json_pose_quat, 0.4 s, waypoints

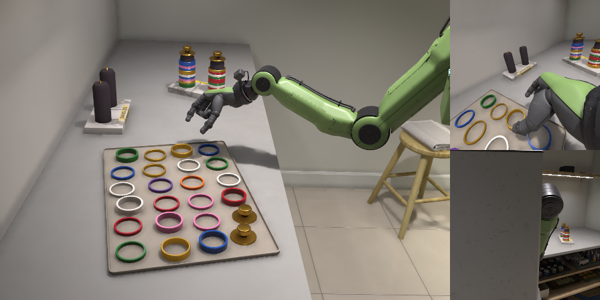R 703 -96 888, 42 53 -74, 79 -61 0, 44, tips 15 6 125, 15 87 126, 6 44 74, -10 40 66. Base. Camera 243 1019 1450, 28 -84 -47, -94 -34 5
{"arm": {"position": [0.703, -0.096, 0.888], "rotation": [0.159, -0.837, -0.410, -0.326], "gripper": 0.044, "thumb": [0.015, 0.006, 0.125], "index": [0.015, 0.087, 0.126], "middle": [0.006, 0.044, 0.074], "ring": [-0.010, 0.040, 0.066]}, "base": [0.000, 0.000, 0.000]}

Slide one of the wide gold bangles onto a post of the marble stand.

{"arm": {"position": [0.703, -0.096, 0.871], "ring": [-0.010, 0.040, 0.065]}}
